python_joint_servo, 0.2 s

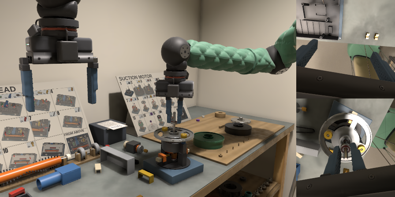R joints 51 28 -82 119 55 -96 138, 530 34 994, -1 0 -100, -79 -62 1, 21. L joints 50 85 -72 138 71 -78 55, 456 407 1106, 0 0 -100, 0 -100 0, 110. Torso joints 931. Base. Camera -29 580 1204, 77 -61 -18, -62 -79 1
right.servo_j([0.895, 0.490, -1.431, 2.069, 0.957, -1.675, 2.408])
right.gripper.move(0.021)
left.servo_j([0.870, 1.487, -1.263, 2.414, 1.231, -1.356, 0.955])
left.gripper.move(0.110)
torso.move(0.931)
base.move(0.000, 0.000, 0.000)

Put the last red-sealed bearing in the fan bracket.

right.servo_j([0.882, 0.489, -1.439, 2.051, 0.936, -1.656, 2.397])
right.gripper.move(0.000)
